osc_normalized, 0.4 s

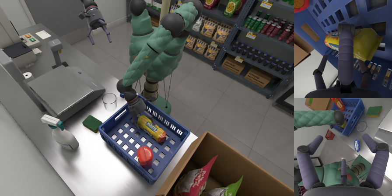R 456 -34 349, 29 79 -54, 85 -47 -22, 102. L 541 365 68, 0 71 -71, 0 -71 -71, 102. Camera 898 579 832, -51 -35 -79, -64 76 8

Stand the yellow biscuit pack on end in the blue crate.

[0.000, 0.000, 0.000, 0.000, 0.000, 0.000, -1.00, -0.002, 0.035, -0.038, 0.000, 0.000, 0.000, -1.00]
